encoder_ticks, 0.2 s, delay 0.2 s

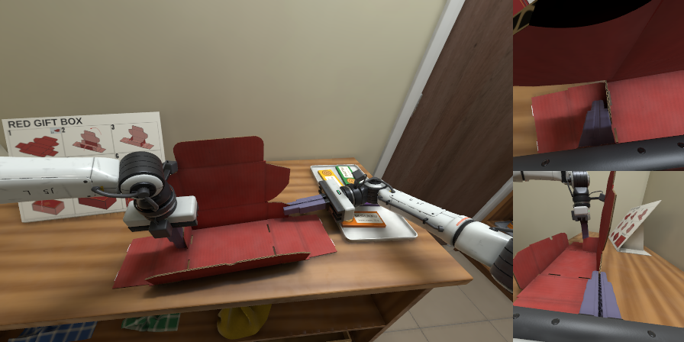R joints 55 46 -67 61 -26 75 -102, 531 -155 44, 2 99 -17, 100 -2 0, 3. L joints 105 34 -113 107 -94 71 -106, 481 142 17, 21 2 -98, 1 -100 -2, 0. Torso joints 284. Base. Camera 156 -12 451, 81 -11 -57, -14 -99 0
2673,2577,1290,2748,1757,2897,892,3,3248,2436,767,3270,981,2853,837,0,284,0,0,2048

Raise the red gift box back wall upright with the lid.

2681,2573,1288,2728,1751,2926,890,5,3234,2421,769,3257,977,2837,838,0,284,0,0,2048
